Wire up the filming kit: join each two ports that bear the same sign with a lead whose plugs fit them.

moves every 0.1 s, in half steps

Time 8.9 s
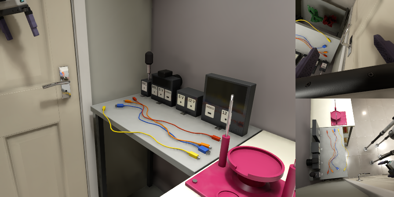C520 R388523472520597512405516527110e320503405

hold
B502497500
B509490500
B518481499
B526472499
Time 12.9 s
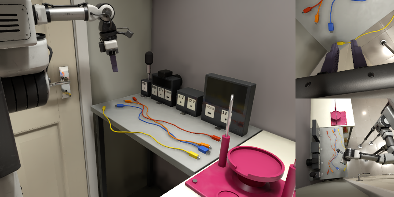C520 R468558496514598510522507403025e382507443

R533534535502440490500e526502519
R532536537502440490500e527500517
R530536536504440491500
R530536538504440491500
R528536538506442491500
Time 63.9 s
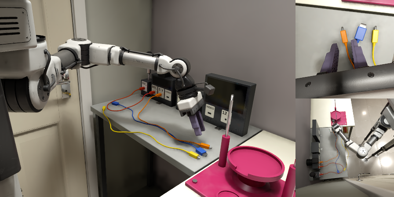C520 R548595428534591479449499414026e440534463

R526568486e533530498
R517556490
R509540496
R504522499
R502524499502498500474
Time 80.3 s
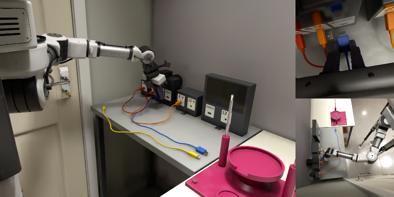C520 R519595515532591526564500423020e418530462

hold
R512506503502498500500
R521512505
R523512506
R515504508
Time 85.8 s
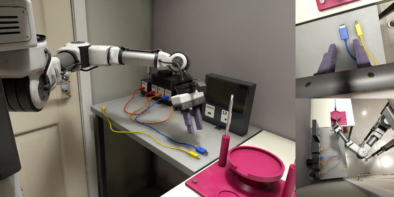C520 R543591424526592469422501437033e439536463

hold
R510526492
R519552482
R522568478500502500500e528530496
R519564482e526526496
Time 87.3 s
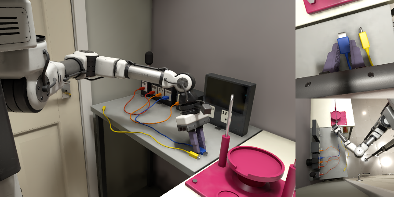C520 R547607419525592469422500438020e445544462

hold
hold
hold
R502482507500486498500
R505462514500472498500
R507444524500460500500e485456504
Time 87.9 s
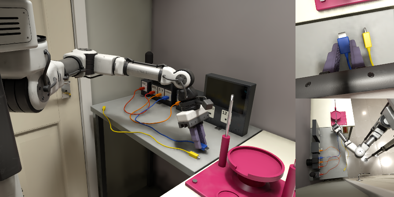C520 R548602421529592473430501429020e444542463

R507444531500454500500e485454503
R510452544500448500500e481454502
R510464552500446500500
R508476560500446500500
R509482564500446498500
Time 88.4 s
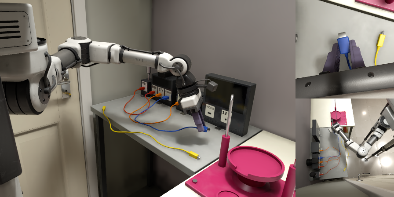C520 R550593433538592488468501405020e440532463

R511490566500446498500e492480500
R510492568500446500500e500474498
R510494570500444500500e502478499
R508496570500444500500e507484498
R508494568500446498500e511482497
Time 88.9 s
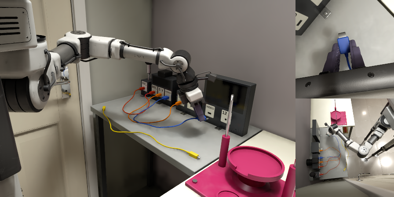C520 R553591450540592506515500401020e440527463

R508496568500446500500
R511500566500446500500
R514508561500450500500
R518514552500456498500
R519518540500464500500e536502494
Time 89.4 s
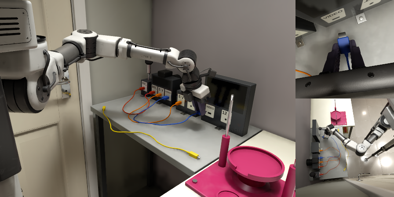C520 R556592464535591521552500415020e446526462

R516518528502474500500
R514516520502482500500
R508510510
R503504503500496500500
hold
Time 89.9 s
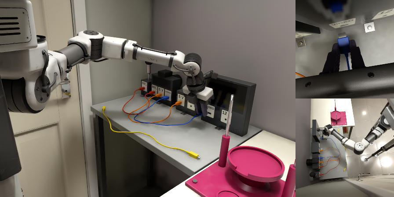C520 R559595469531591526564500423020e451527461

hold
hold
R512508501
R522514503498502500500
R523514506
R515506508
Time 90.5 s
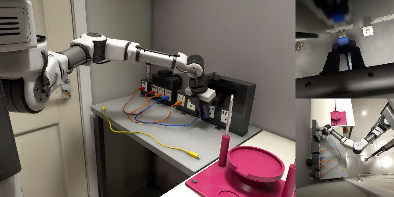C520 R562597469531592525563500423020e454529460

R510500509
R509498506502500499500
R512500509
R514500512
R515500514503500497500
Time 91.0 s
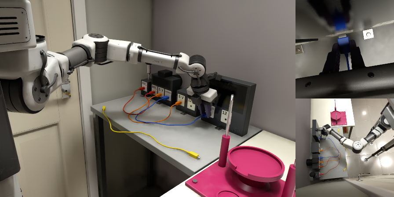C520 R563597470530592525563500423020e456530460

R519500517
R521500517504500493500
R524500520
R525500523506500491500e507496498
R529500524
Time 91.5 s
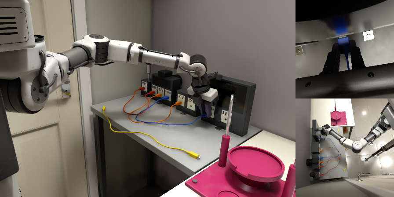C520 R564597471531592525564500423020e457530459

hold
R524500520
hold
hold
R510500509503500495500
R500500500500500498500
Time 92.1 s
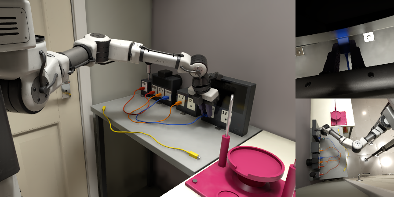C520 R564597471530592525564500423020e457529459

R499500498
hold
hold
R500500498500500500513
hold
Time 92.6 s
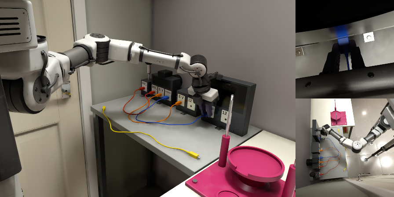C520 R564597471531592526564500423020e456529460

hold
hold
hold
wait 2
R489474485500512500500
R479452468500524500500
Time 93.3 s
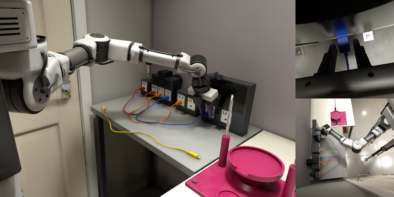C520 R564596470531592525562500421033e455529460

R469448449500540500500e449470508
R466464436500550500492e449482508
R464480428500558500500e449494508
R463490423500560502500e453502507
R461498423500560502500e453510507
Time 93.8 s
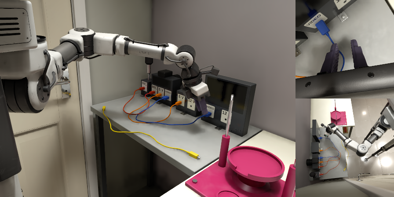C520 R556588456538592512529501404026e443525462

R463502421500560500500e459518507
R461508423498560500500e462518505
R461508423498560500500
R459510424500560502500
R459510422500560502500
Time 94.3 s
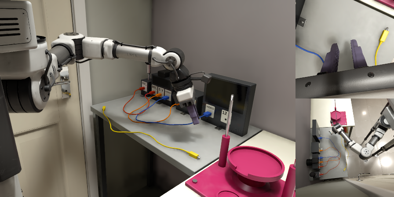C520 R545589435539592490472501404025e434530463

R461510425500560500500e485524503
R462510429498556500500e494518501
R466508438500548500500
R472508452500538502500
R484504472500524500500
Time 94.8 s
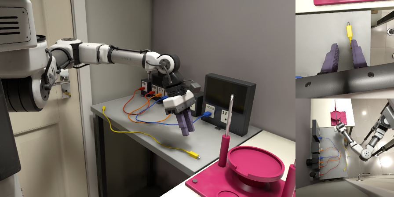C520 R536591419531592474434501425025e432534463

hold
hold
hold
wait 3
R501500502
hold
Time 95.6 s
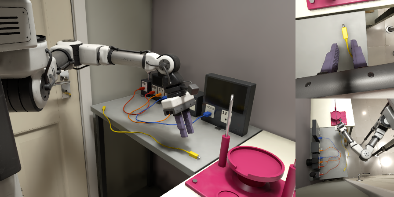C520 R535591417530592473430501428025e432535464

hold
hold
R509526488500502500500
R519552480500504500500e531522499
R523570475500506502500
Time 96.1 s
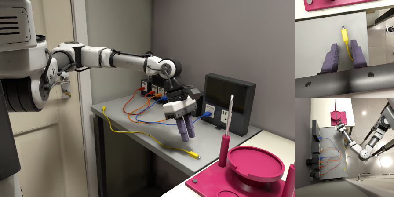C520 R537596415529592472430501429025e435537463

R519566482
R512552486500502500500
R508536494
R505518497
R500508500
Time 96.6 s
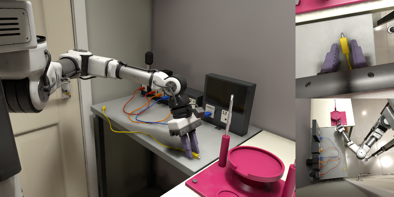C520 R540607413528592472428501430025e439543463

R500504500
R500504500500500500475
hold
hold
hold
